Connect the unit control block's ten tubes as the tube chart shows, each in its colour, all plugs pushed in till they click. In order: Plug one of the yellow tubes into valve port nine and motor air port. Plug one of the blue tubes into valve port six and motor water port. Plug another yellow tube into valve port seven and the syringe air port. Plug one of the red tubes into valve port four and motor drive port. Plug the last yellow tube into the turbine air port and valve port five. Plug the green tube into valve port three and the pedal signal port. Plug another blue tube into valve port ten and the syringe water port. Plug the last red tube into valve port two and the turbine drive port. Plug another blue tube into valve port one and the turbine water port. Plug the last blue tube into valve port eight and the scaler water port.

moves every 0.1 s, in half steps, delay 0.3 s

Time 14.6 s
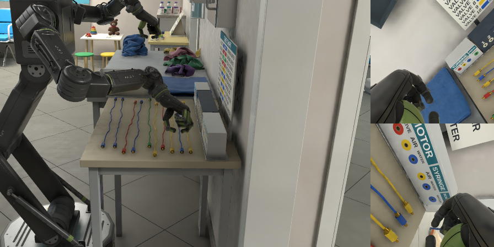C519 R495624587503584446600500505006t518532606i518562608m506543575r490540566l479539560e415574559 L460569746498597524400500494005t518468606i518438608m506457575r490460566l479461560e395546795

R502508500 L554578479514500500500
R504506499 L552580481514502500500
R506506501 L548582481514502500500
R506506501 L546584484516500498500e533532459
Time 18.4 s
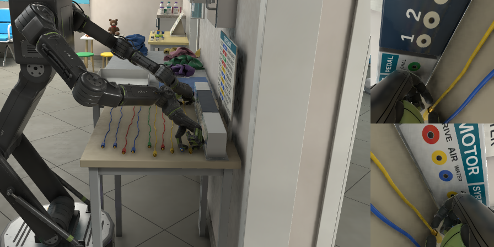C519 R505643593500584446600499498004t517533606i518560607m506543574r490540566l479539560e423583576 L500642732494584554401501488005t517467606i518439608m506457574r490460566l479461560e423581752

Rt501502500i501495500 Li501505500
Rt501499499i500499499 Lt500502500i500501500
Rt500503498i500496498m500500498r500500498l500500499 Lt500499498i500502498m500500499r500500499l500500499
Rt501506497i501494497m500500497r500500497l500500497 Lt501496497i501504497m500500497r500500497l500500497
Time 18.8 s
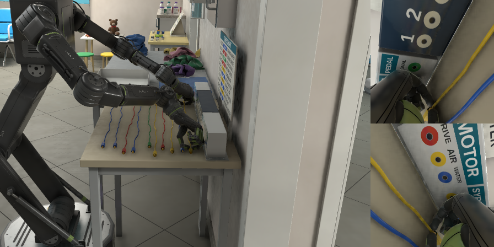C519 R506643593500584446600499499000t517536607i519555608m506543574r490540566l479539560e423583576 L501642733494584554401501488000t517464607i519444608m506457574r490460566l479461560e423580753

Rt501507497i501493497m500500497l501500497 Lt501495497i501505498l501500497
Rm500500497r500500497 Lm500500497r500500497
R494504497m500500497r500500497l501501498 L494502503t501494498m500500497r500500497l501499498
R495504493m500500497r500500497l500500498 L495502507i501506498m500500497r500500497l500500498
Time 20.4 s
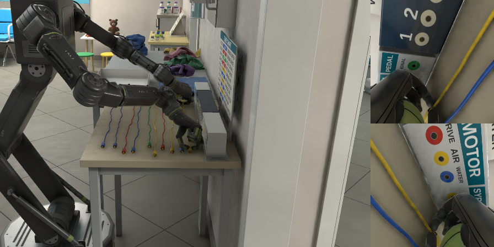C519 R506642593502582443600500503000t518536607i519554608m506545563r490541557l478541551e422583574 L500641733498582557400500497000t518464606i519446608m506456563r490459557l478459551e422580756

R492488503492478499500m500500503r500499503l501499502 L491482477508536499500t500497498i500502498m500500502r500500501l500500501
R492488503492478499500t500503499m500500503l501499503 L491482475508536497500m500501503r500501503l501501502
R492486503492478497500m500499503r500500502l500499502 L491482475506536497500m500501504r500501503l501501503
R491484505494476497500 L490482473505534495500r500501503
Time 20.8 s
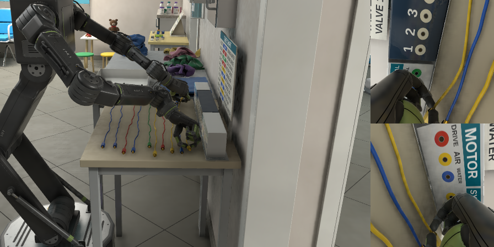C519 R504640593512578439598500520000t517536607i519554608m506545564r490542557l478542552e420580569 L498637729515579559403500525000t518464607i519446608m506455563r490457556l478458551e420576763

R489486506494476497500 L492484471507534495500m500500502
R491486505494476497500 L491484467504536497500
R491484507498474498500 L493484467500536498500e500478518
R491482507502472502500 L493484465498536500500
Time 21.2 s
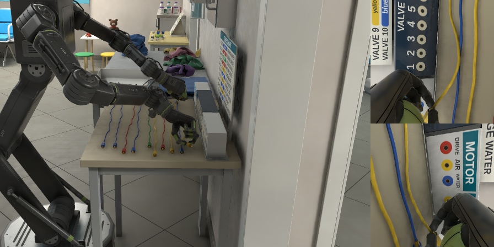C519 R503637594524574437593501537000t517536607i519554608m507543567r490542560l478540554e417578565 L497633724532576557413500550000t518464606i519446608m506456566r490458559l479459554e417574768

R491482507502470502500 L493484461496538501500
R491482509502468500500 L494484456496538501500
R491482511502468502500 L496484454496536501500m500500501l500500501
R492480513504468501500 L495484450496536501500
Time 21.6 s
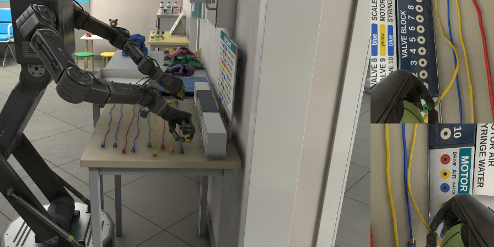C519 R502634596537573442584501554000t517536607i519554608m507543567r490542560l478540554e414575559 L497630715548574547430500571000t518464606i519446608m506456567r490459560l479459554e417570771

R490478515504466501500 L497484446498536500500
R490478517502464502500e497460478 L498484442498534500500
R493476519502462502500 L498484438496530503500
R493478523504462501500i501497498 L499484436496528503500
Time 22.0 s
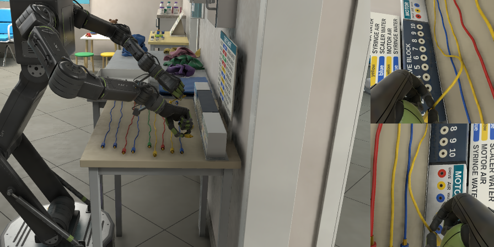C519 R501631599549574454568500573000t517536607i519554608m507543567r490542560l478540554e411569553 L496627704559575530453502588000t518464606i519446608m506456568r490459560l478460555e419566773

R493478525504464501500t501503498i501496498 L501484433498526500500
R496478529502464502500t501504498 L503486431498522500500
R498478531502462502500m500501499r500500499l501500499 L506486427498518500500
R500482530502468502500t500505497i500495497m500501498r500500498 L507486434498514500500
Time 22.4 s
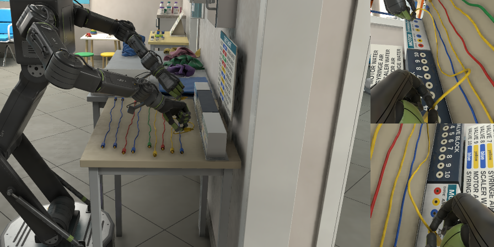C519 R500626604559575471545499589000t517536607i519554608m507543567r490542560l478540554e410561549 L497624690563576514475503597000t518464606i519446608m506456568r490459560l478460555e425561768

R505484522502478502500i501495497m500501498r500501498l500501498 L505490449498510502500
R504490526503482504500t500504498i501496498m500500498r500501498 L505492459498506502500e525480460
R504488526503484504500 L507492461498504502500
R512484511500486502500t500503499i500497499m500500501r500500501l501500501 L509492460501504504500
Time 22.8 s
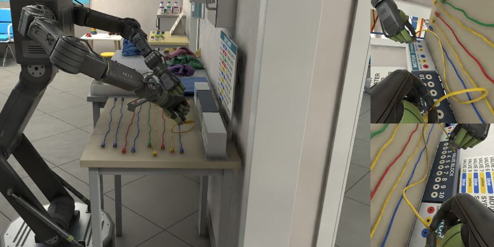C519 R500623611564576489520498598000t518536607i519554608m507544566r490542559l479540554e416549549 L498621674564576504489504599000t517464606i519445608m506456568r490459560l478460555e432557758

R517484506499488504500m500500502r500499502e543440553 L510492454499504506500
R516488512499488506500l501499502e527480535 L513492448499504506500
R512494516499486508500i501497498m500500502r500499501l500499501e524494531 L515494447499502508500
R515494518499488510500e525496533 L520494451499502508500
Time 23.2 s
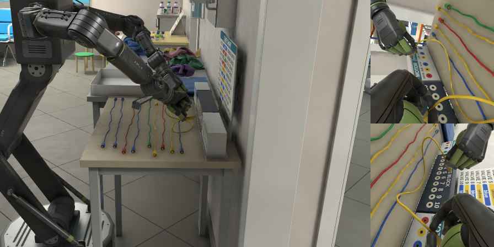C519 R501621615563577499508495600000t517536607i519554608m507544565r490542558l478541553e428530559 L500620664563578501493504600000t517464606i519445608m506456568r490459560l478460555e438553750

R516496516499492510500e525498533 L521496459499502506500e517464429
R510498511 L515496476501500504500e509480448
R503496506500500502500
L496496503
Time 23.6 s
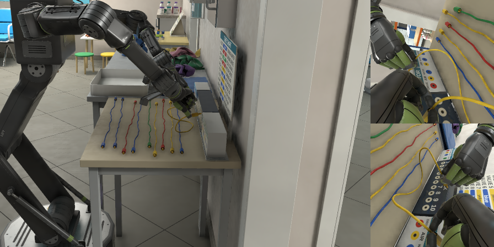C519 R505619618558581504498496600000t517536607i519554608m507544567r490541560l479540554e433527565 L504620652558582499495505600000t517464606i519445608m506456568r490459560l478460555e443545735

R496496503
hold
hold
hold
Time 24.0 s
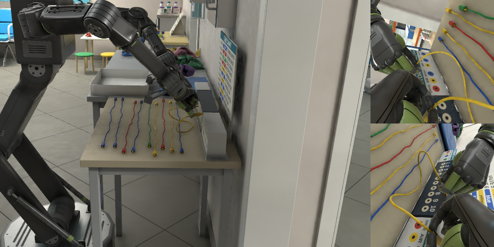C519 R507620619556583505496496600000t517536607i519554608m507544568r490541560l478540554e435526568 L507619649556583499495504600000t517464606i519445608m506456568r490459560l478460555e444543729

L494498501
R496498503 L492498501
hold
hold
L494498503
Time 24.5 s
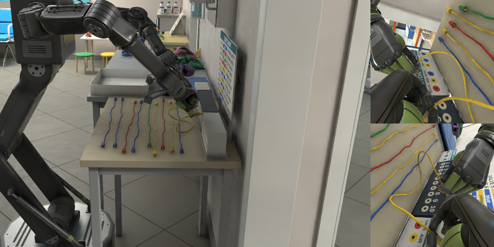C519 R507620619556583505496496600000t517536607i519554608m507544568r490541560l478540554e435526568 L506619649556583499495504600000t517464606i519445608m506456568r490459560l478460555e444543729

hold
R495502505500500502500 L494504501
R489514508501500506500 L494514499498500502500e501514490
R487530510499498510500e512524513 L495528497499502504500e500524484
R491550509498498516500e517540522 L499544496499504506500e498538474
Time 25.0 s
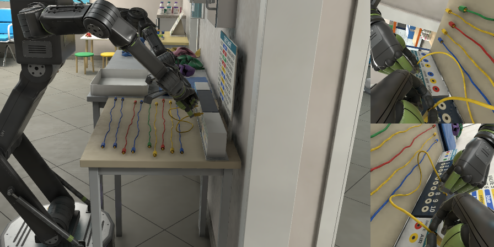C519 R506620620555583505496496600000t517536607i519554608m507544568r490541560l478540554e435526568 L506619649556583499495504600000t517464606i519445608m506456568r490459560l478460555e444543730

R495560509500500518500e522548531 L502552498501504508500e493554477
R501550508500500514500e520542530 L504540499501502506500
R501532506499500510500e513534520 L500526502499502504500e491532495
R498510502e506518511 L496510503e494528497
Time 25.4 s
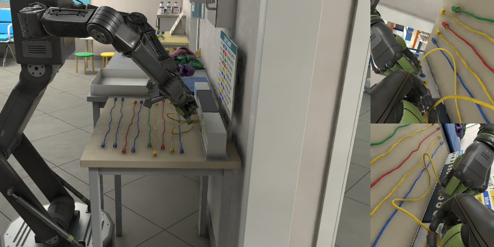C519 R504629621547588505496496600000t517536607i519554608m507544568r490541560l478540554e437531571 L506628648552585498497505600000t517464606i519445608m506456568r490459560l478460555e443548727

hold
hold
hold
hold
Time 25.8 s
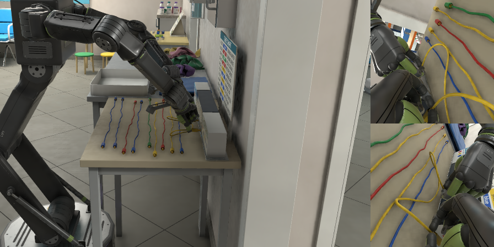C519 R504635622541591506496496600000t517536607i519554608m507544568r490541560l478540554e440538575 L507633648550587497498505600000t517464606i519445608m506456568r490459560l478460555e442557725

R505500503499500494500 L504496501499500496500
R508502503501502490500 L510496503501500494500
R508500501 L508498501
R506496501e500516500 L504498501500500498500
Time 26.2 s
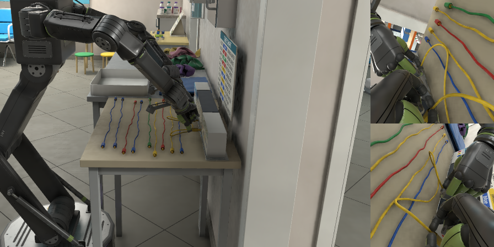C519 R505635621542591505496496600000t517536607i519554608m507544568r490541560l478540554e440537575 L507633648550586497498505600000t517464606i519445608m506456568r490459560l478460555e441557725

R506496503500500498500e498512500 L504496501
R506498501e501510504 L505496503
R510496503e503512508 L508496503
R512496502t500504498r500500501e503512508 L510496503
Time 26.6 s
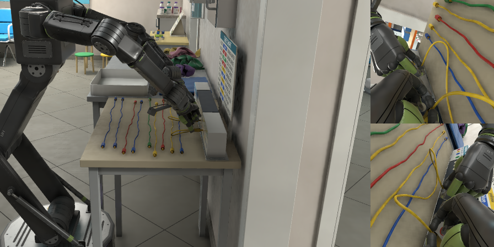C519 R507636622545589505497495600000t517536607i519554608m507544568r490541560l478540554e439540574 L509633648552585497498504600000t518464606i519445608m506456568r490459560l478460555e441559724

R510496501i500496498 L508496503t500497499i501504499m500500499r500500499l500500499
Rt499505498m500500499r500501499 L507496505t499496499m500500498
Rm500500498l500501499 Li501505498r500499498l500500498
Rt500506497i501495497m500500497r500501498l500501498 Lt499495498m500499498r500499498l501499498
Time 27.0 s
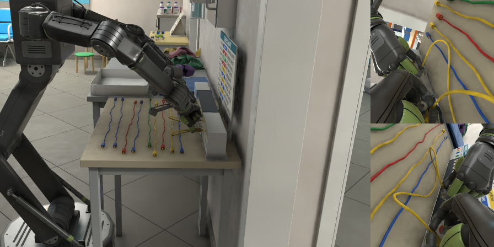C519 R508636622546589505497496600000t519536607i519554608m507544568r490541560l478540554e439542574 L511633648552585497498505600000t519464606i519445608m506456568r490459560l478460555e440561723

R504496501500500498500t500507497i501494497r500501498 L505496505t499494497i501506497m500499498r500499498
R514498498500500488500t500509496i502492495m500500498r499501498l500501498 L515498508501498492500t499492496i501508496m500499498l500499498
R525500495501500480500m500501498r499501498e486534486 L526498511500494488500m500500498r499499498
R535498491499500480500e489538491 L536498513500494488500
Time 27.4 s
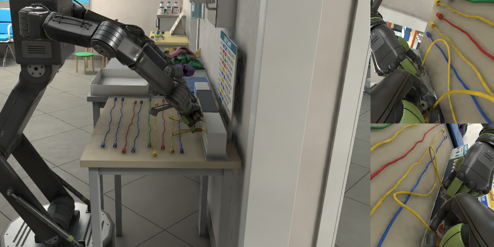C519 R509636622546589505497496600000t519536606i519554608m507544565r490542559l478541553e439542574 L511633648552585497498505600000t519464606i519446608m506456565r490458558l479459553e440562723

R541496492500500482500r500500499e496528503 L540498515501496492500m500500499
R541496492e503520508 L539498517499496494500t499491496
R538496495 L534498516
R520496497 L518496512
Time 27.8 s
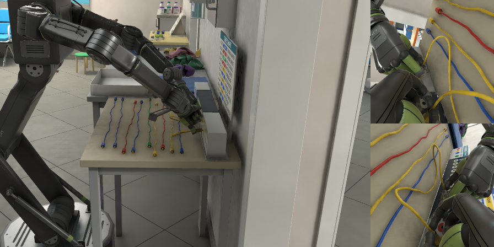C519 R510636621555583507494495600000t521537606i521554607m507545563r489543557l478542551e437548571 L513634648557582498497504600000t520465606i519446607m507455563r490457556l478458551e440563721

R502496500 L499496506
R494496501 L491498505e512462513
R490496501 L486498504e507478507
R492496503 L486496504
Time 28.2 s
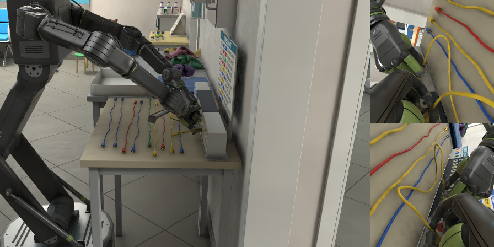C519 R510636621558581507495495600000t521537606i521554607m507545563r490543556l478542551e436550570 L513634648559581498496505600000t520464606i519446607m507455563r489457556l478458551e439563721

hold
Ri500492496 Lt501493497
R494496503t499507497 Lt501492496i502508495
R496496503t499503498i499496498
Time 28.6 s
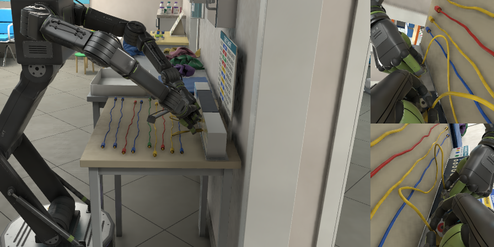C519 R510636621558581506495496600000t519537606i521554608m507545563r490543556l478542551e434548567 L512634648559581499495505600000t518463606i519446608m507455563r489457556l478458551e442557723

R508496499m500500501 Li502509495
R522494495t500504498m500499501r500500501l501499501
R529490494i501495498
R537488493t500506499i501494498 Lt501491495
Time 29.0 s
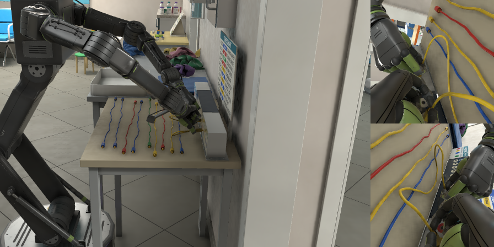C519 R509636621558581507495495600000t518536606i519554608m507545563r490543556l478542551e434548567 L512634648559581499495505600000t517463606i520447608m507455563r489457556l478458551e441557723

R537490491t499506498r500500499l500501500
R525496493t499507498i501493497m500501499l500501499 Li498507495
R511498494t499508497i501492497
R496500499
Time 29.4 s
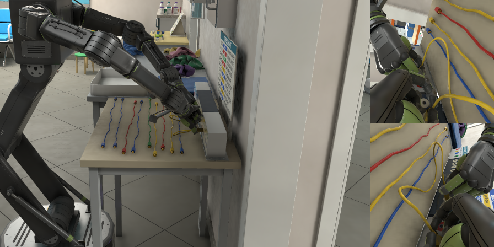C519 R511636621557582508494495600000t519536605i519554607m507544564r490543557l478541552e435549570 L512633648559581499495505600000t517463606i523449608m507455563r489457556l478458551e441557723

R488500502
R486500502t500508497 Lt501491496
R486498502 Lt501492496i497505496
Lt500494498i496503498
